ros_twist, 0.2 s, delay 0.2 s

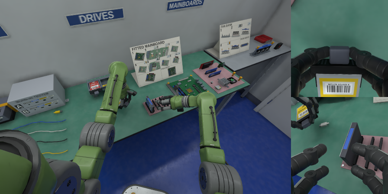R 575 20 983, 24 79 -56, 80 -49 -36, 34, tips 18 -25 147, 18 25 147, -18 25 147, -18 -25 146. L 556 239 951, 0 1 -100, -97 23 1, 21, tips 19 18 146, 18 -19 146, -18 -43 146, -18 42 147. Base. Camera 111 16 1576, 63 13 -76, 20 -98 0

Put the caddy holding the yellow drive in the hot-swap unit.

right_twist: {linear: {x: -0.024, y: 0.018, z: -0.057}, angular: {x: -0.17, y: -0.34, z: -0.40}}
right_gripper: {position: 0.034}
right_thumb: {thumb_x: 0.000, thumb_y: 0.000, thumb_z: 0.000}
right_index: {index_x: 0.000, index_y: 0.000, index_z: 0.000}
right_middle: {middle_x: 0.000, middle_y: 0.000, middle_z: 0.000}
right_ring: {ring_x: 0.000, ring_y: 0.000, ring_z: 0.000}
left_twist: {linear: {x: 0.018, y: 0.071, z: -0.005}, angular: {x: 0.00, y: 0.03, z: -0.55}}
left_gripper: {position: 0.006}
left_thumb: {thumb_x: 0.000, thumb_y: 0.000, thumb_z: 0.000}
left_index: {index_x: 0.000, index_y: 0.000, index_z: 0.000}
left_middle: {middle_x: 0.000, middle_y: 0.000, middle_z: 0.000}
left_ring: {ring_x: 0.000, ring_y: 0.000, ring_z: 0.000}
cmd_vel: {linear: {x: 0.000, y: 0.000}, angular: {z: 0.00}}
